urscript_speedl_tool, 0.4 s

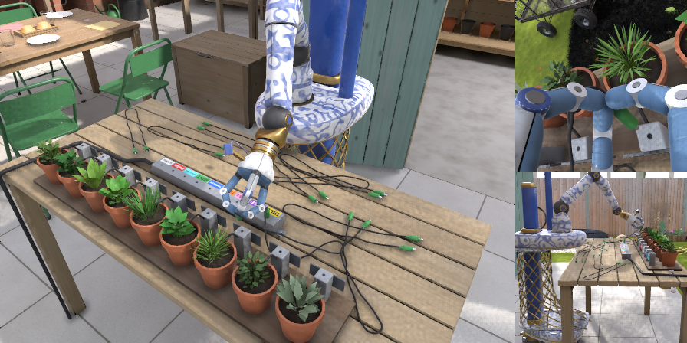R -49 566 626, -37 50 -79, -19 79 59, 0, tips 0 -4 135, 11 7 133, -5 5 134. Base. Camera 736, -1 58 81, 100 1 0

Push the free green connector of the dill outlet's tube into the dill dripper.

speedl(in_tool([-0.001, 0.032, 0.024, 0.05, 0.02, 0.06]), a=5)
rq_move(255)
set_thumb([0.000, -0.005, 0.003])
set_index([0.007, 0.004, 0.005])
set_middle([-0.006, 0.003, 0.004])
set_base([0.000, 0.000, 0.000])
